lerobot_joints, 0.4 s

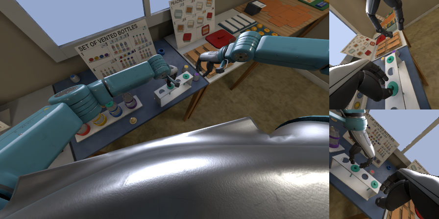R joints 69 74 -85 117 54 -45 36, 449 -302 203, 0 0 -100, 94 34 0, 22, tips 15 29 124, 21 65 126, 4 66 125. L joints 62 -5 -83 69 36 -57 38, 475 -149 137, 0 0 -100, -76 65 0, 22, tips 15 -29 124, 21 -65 125, 4 -66 126. Torso joints 410. Base. Camera 96 -15 644, 41 -10 -91, -25 -97 0
{"right_j1.pos": 69.5, "right_j2.pos": 73.6, "right_j3.pos": -85.1, "right_j4.pos": 117.2, "right_j5.pos": 54.2, "right_j6.pos": -44.9, "right_j7.pos": 35.8, "right_grip.pos": 23, "right_thumb_x.pos": 15.0, "right_thumb_y.pos": 28.5, "right_thumb_z.pos": 124.4, "right_index_x.pos": 21.2, "right_index_y.pos": 65.3, "right_index_z.pos": 125.6, "right_middle_x.pos": 3.5, "right_middle_y.pos": 65.8, "right_middle_z.pos": 125.3, "left_j1.pos": 62.4, "left_j2.pos": -4.7, "left_j3.pos": -82.7, "left_j4.pos": 68.8, "left_j5.pos": 36.0, "left_j6.pos": -56.9, "left_j7.pos": 38.4, "left_grip.pos": 23, "left_thumb_x.pos": 14.9, "left_thumb_y.pos": -28.8, "left_thumb_z.pos": 124.3, "left_index_x.pos": 21.0, "left_index_y.pos": -65.1, "left_index_z.pos": 125.0, "left_middle_x.pos": 4.0, "left_middle_y.pos": -65.9, "left_middle_z.pos": 125.6, "t1.pos": 410.1, "forward.pos": 0.0, "left.pos": 0.0, "turn_left.pos": 0.0}

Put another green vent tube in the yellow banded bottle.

{"right_j1.pos": 69.5, "right_j2.pos": 73.5, "right_j3.pos": -85.0, "right_j4.pos": 117.3, "right_j5.pos": 54.1, "right_j6.pos": -45.0, "right_j7.pos": 36.0, "right_grip.pos": 24, "right_thumb_x.pos": 15.2, "right_thumb_y.pos": 28.3, "right_thumb_z.pos": 124.4, "right_index_x.pos": 21.1, "right_index_y.pos": 65.5, "right_index_z.pos": 125.7, "right_middle_x.pos": 3.5, "right_middle_y.pos": 66.2, "right_middle_z.pos": 125.3, "left_j1.pos": 62.7, "left_j2.pos": -4.8, "left_j3.pos": -84.4, "left_j4.pos": 67.7, "left_j5.pos": 36.5, "left_j6.pos": -55.0, "left_j7.pos": 39.3, "left_grip.pos": 23, "left_thumb_x.pos": 15.0, "left_thumb_y.pos": -28.9, "left_thumb_z.pos": 124.3, "left_index_x.pos": 21.0, "left_index_y.pos": -64.6, "left_index_z.pos": 125.0, "left_middle_x.pos": 4.0, "left_middle_y.pos": -66.3, "left_middle_z.pos": 125.6, "t1.pos": 410.1, "forward.pos": 0.3, "left.pos": -0.1, "turn_left.pos": 0.0}
